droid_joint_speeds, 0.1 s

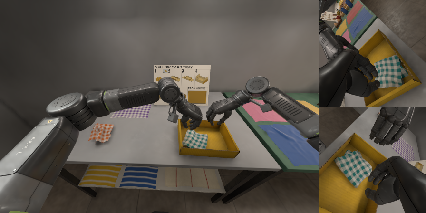R joints 79 54 -61 84 110 -85 -58, 498 -272 957, 0 0 -100, 5 100 0, 16, tips 15 32 125, 21 62 125, 4 62 125, -12 63 122, -27 64 109. L joints 95 13 -83 90 94 -59 -19, 451 -127 978, 14 0 -99, 5 100 1, 8, tips 15 -35 124, 21 -58 125, 4 -58 125, -13 -59 122, -28 -61 109. Torso joints 254. Base. Head 2 34. Camera 119 -8 1356, 78 3 -62, 4 -100 -1

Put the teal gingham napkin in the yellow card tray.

[-0.03, 0.04, 0.02, -0.05, 0.04, -0.01, -0.09, 0.83, 0.000, 0.000, 0.000, 0.000, 0.000, 0.000, 0.000, 0.000, 0.000, 0.000, 0.000, 0.000, 0.000, 0.000, 0.000, 0.01, -0.10, -0.02, -0.08, -0.01, -0.01, 0.02, 0.92, 0.000, 0.000, 0.000, 0.000, 0.000, 0.000, 0.000, 0.000, 0.000, 0.000, 0.000, 0.000, 0.000, 0.000, 0.000, 0.000, 0.000, 0.012, 0.01, 0.00, 0.00]
